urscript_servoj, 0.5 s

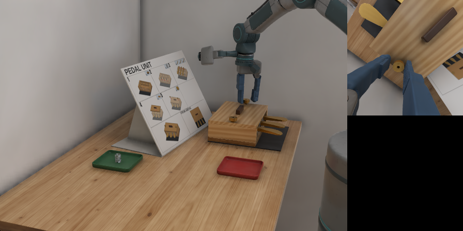R joints -47 59 63 0 58 17, 519 517 99, 0 0 -100, -50 87 0, 36. Torso joints 253. Base. Camera -1160 123 561, 89 35 -30, 38 -93 2
servoj([-0.8137, 1.0299, 1.0968, 0.0001, 1.0141, 0.2947])
rq_move(154)
set_torso([0.253])
set_base([0.000, 0.000, 0.0000])

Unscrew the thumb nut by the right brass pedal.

servoj([-0.8108, 1.0276, 1.1072, -0.0031, 0.9996, 0.3485])
rq_move(196)
set_base([0.000, 0.000, 0.0002])
